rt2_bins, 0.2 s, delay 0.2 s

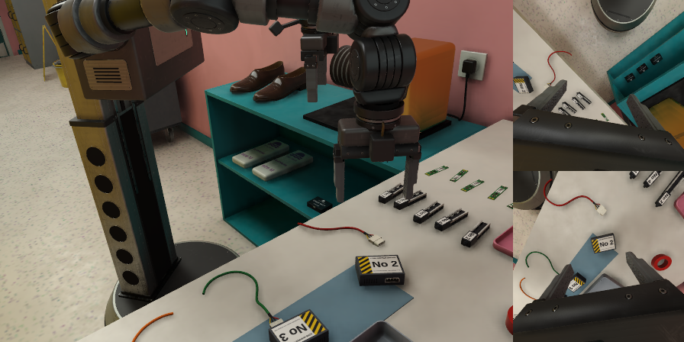R 661 -401 172, 0 1 -100, 97 25 0, 96. L 518 -95 244, 0 0 -100, 0 100 0, 110. Camera 682 -1015 542, -29 83 -47, 95 29 -8

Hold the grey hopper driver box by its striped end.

0 132 128 101 128 128 128 32 128 128 128 128 128 128 0
